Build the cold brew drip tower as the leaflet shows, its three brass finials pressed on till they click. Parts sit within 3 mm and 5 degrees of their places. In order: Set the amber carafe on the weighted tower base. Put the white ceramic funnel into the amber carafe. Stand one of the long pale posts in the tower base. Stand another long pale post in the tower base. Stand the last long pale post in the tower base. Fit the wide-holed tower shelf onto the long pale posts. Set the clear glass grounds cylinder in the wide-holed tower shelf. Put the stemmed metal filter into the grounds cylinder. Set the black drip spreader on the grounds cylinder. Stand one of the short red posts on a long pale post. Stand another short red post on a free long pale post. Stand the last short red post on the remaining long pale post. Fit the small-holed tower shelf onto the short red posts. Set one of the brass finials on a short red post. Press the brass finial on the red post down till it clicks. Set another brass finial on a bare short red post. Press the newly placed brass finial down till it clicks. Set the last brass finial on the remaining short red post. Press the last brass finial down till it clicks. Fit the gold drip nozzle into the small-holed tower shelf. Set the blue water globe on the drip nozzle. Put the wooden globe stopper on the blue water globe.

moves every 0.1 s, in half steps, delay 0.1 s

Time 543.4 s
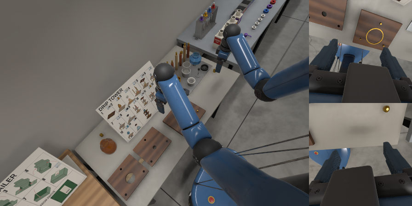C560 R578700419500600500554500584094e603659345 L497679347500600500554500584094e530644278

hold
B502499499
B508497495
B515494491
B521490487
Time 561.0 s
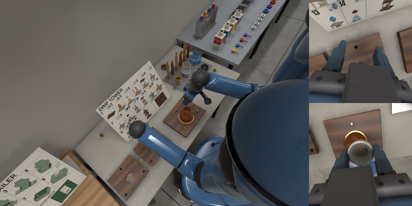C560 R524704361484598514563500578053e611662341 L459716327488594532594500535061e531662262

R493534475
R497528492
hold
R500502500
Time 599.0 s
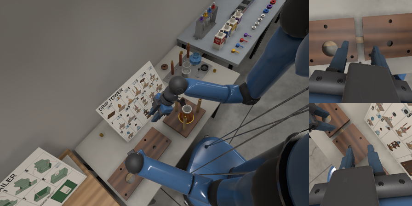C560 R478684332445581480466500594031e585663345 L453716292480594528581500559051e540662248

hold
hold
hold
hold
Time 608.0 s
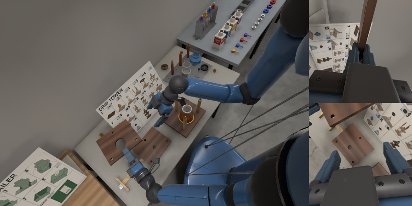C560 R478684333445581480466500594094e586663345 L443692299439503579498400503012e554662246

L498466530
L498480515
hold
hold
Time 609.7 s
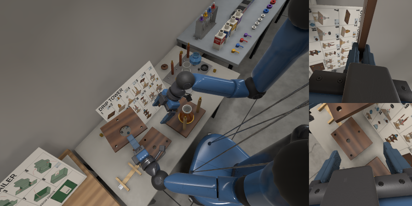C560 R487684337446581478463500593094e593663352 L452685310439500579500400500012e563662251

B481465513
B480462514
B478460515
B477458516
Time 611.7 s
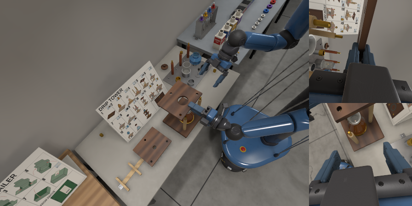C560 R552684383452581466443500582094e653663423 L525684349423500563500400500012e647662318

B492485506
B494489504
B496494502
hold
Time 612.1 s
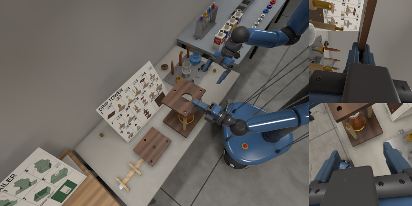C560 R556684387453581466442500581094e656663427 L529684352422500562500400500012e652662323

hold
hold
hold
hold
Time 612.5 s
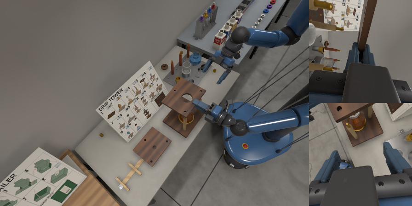C560 R555684386453581466442500581094e656663427 L529685351422500562500400500012e651662323

hold
L505520503
L509540503501502502500
L507546502
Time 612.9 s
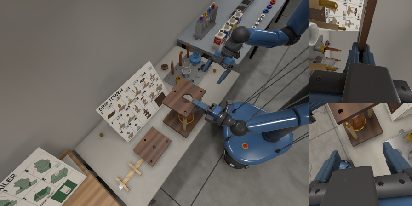C560 R556684386453581466442500581094e656663427 L530688352422500563500400500012e651662323

L502540501
L502522499
hold
hold
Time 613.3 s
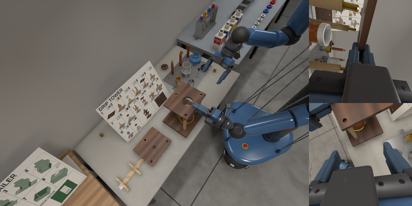C560 R555684386453581466442500581094e656663427 L530695352422500563500400500012e649662322

hold
hold
hold
hold
L500498500
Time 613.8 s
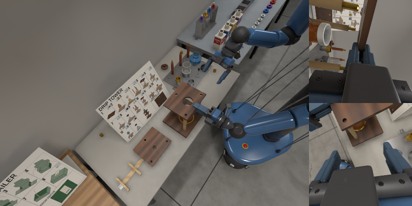C560 R556684386453581466442500581094e656663427 L530695352422500563500400500012e649662322

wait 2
L499506498502502499500
L498514499
L498514499501502502500
L500510500
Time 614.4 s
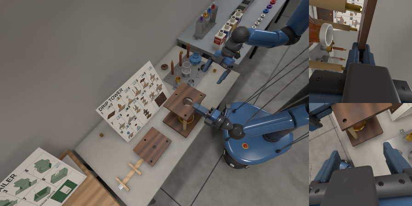C560 R556684386453581466442500581094e656663427 L530696352423500564500400500012e647662322

L500508500500500500500
L500508500
L500504500
hold
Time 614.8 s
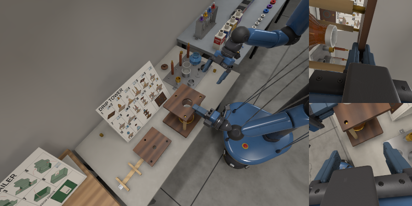C560 R556684386453581466442500581094e656663427 L530699351423500564499400500012e646663322

hold
L502510499
L502520499
L500518500
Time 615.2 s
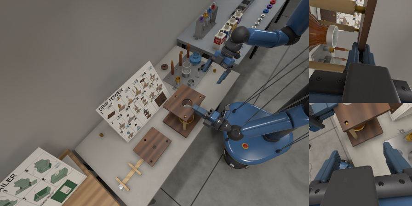C560 R556684386453581466442500581094e656663427 L530701351423500564499400500012e645663322

L500514500
hold
hold
hold
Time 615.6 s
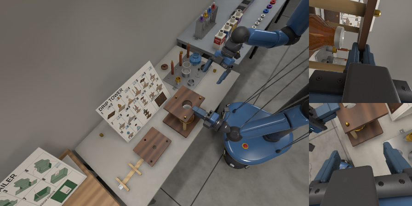C560 R556684386453581466442500581094e656663427 L530703351423500564500400500012e643663322

L500500500500500500518
hold
hold
hold
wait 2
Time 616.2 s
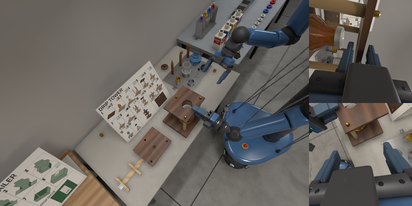C560 R556684386453581466442500581094e656663427 L530703351423500564500400500030e643663322

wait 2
R491508519501502498475 L515500489
R481518541503504495500 L530500476
R472526565506506492500 L538500466500496500500
R464532582509508487500 L539504457499490498500
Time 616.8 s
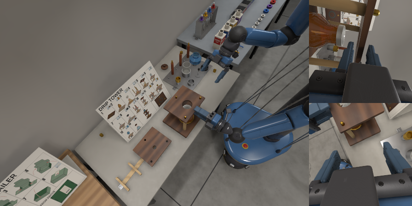C560 R553687392454583468443501582094e653662427 L534704348423500564500400500030e648662323

R459534592512512484500 L527516446497480497500
R459534594514512483500 L513526438496472495500
R459534594513512481500 L495532437496470493500
R459534594511514480500 L486534441496468493500
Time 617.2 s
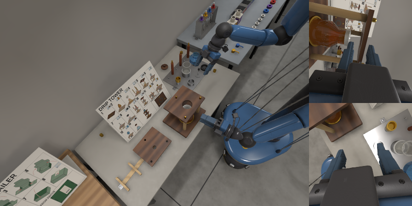C560 R545694410461589477449500586069e645661428 L539707337415503553497400502030e654662325

R461534593511514480500 L481534443496468493500
R463538591511514480500 L481536445498468492500
R463546586511512482500 L483536443498470492500
R467554579510510484500 L488534445498474492500
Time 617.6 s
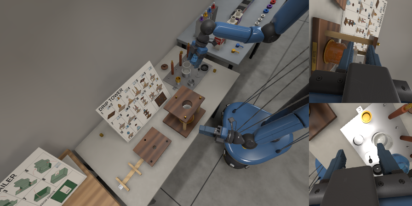C560 R535703433475596488459501591069e627656432 L535716323405510528490401503030e652662324

R478560557507508488500 L490526453498480494500
R487564533503506491500 L494518466499486498500
R494562514503504497500 L499510482
R499556504
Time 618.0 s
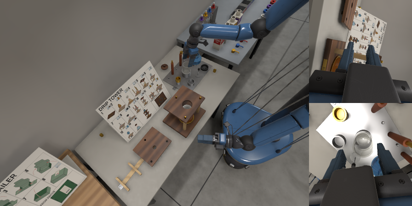C560 R531715444484598493464501593069e619653435 L533721314402513516487401502030e650662324

R500548500 L501498498
R499538498500500500500
R501522498
hold
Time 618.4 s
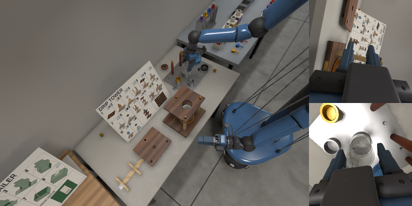C560 R531726444484598494464500593069e617652435 L533721313402513515487401502030e649662324

hold
R500498500
R500498500500500500478
hold
hold
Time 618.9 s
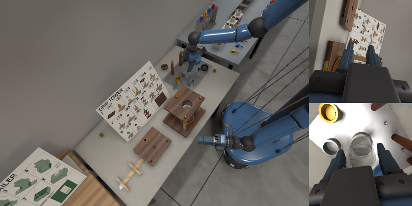C560 R531727444484598494464500593069e617652435 L533721313402513515487401502030e649662324

hold
hold
hold
R500496500
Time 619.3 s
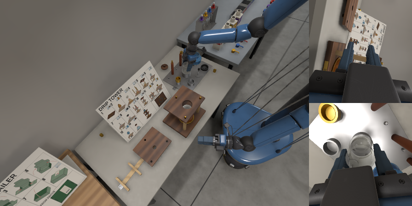C560 R531727444484598494464500593054e617652435 L533721313402513515487401502030e649662324

R500482500
R500468500
R502458499
R502452499
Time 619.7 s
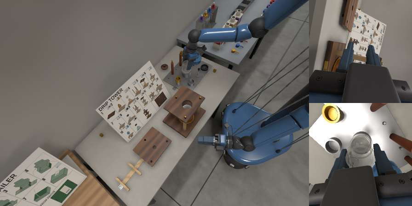C560 R531722444484598494464500593054e618652435 L533721313402513515487401502030e649662324

R504448493
R509444483
R517440459
R523438437 L500500500
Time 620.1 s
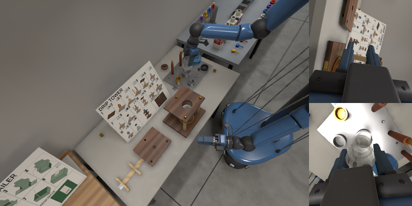C560 R532710441483598494465500594054e620654434 L533721313402513515487401502030e649662324

R524442422
R521446416
R515450412
R513454411
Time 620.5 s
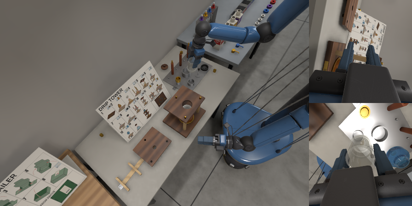C560 R537698424483598494465500594054e625656429 L533721313402513515487401502030e649662324

R506456410
R501458408
R497458407
R493460406
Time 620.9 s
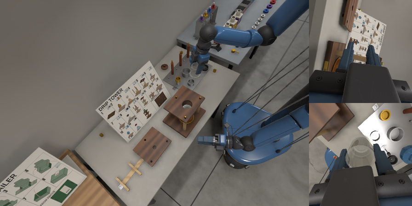C560 R538688404484598494465500594054e623655422 L533721313402513515487401502030e649662324

R487462408
R483464409
R476466407
R470470407
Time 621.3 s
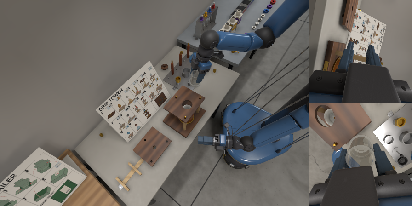C560 R534679380484599494465500594054e614648411 L533721313402513515487401502030e649662324

R464476408
R461482413
R462496428
R467510445
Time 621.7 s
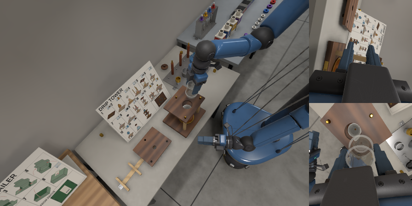C560 R526676361484599494465500594054e604638400 L533721313402513515487401502030e649662324

R478524469
R491528490
R498520501
hold
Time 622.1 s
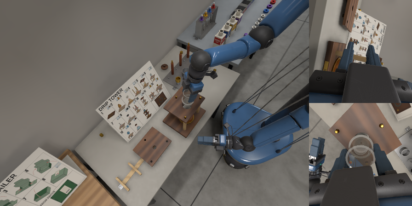C560 R523681357484598494464500593054e602635398 L533721313402513515487401502030e649662324

R501500502500500500504
hold
hold
hold
